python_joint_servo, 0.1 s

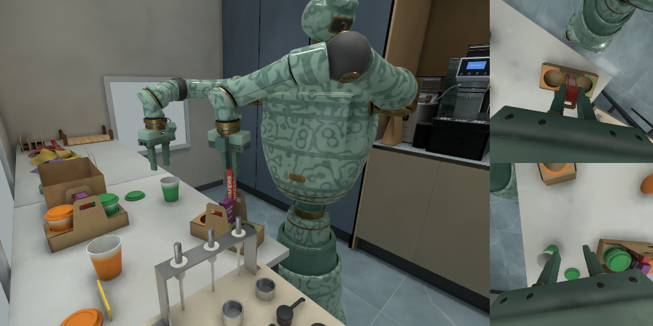R joints 98 69 -94 110 122 -105 157, 438 -358 192, -1 0 -100, 99 13 -1, 43. L joints 114 -9 -110 85 141 -83 115, 378 -107 205, -10 0 -99, -10 99 1, 20. Torso joints 338. Base. Camera 904 313 456, -77 -55 -32, -58 81 1
right.servo_j([1.707, 1.203, -1.648, 1.914, 2.137, -1.835, 2.732])
right.gripper.move(0.043)
left.servo_j([1.998, -0.156, -1.919, 1.475, 2.458, -1.455, 2.002])
left.gripper.move(0.020)
torso.move(0.338)
base.move(0.000, 0.000, 0.000)

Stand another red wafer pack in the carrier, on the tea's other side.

left.servo_j([1.944, -0.168, -1.951, 1.469, 2.392, -1.409, 1.995])
left.gripper.move(0.019)
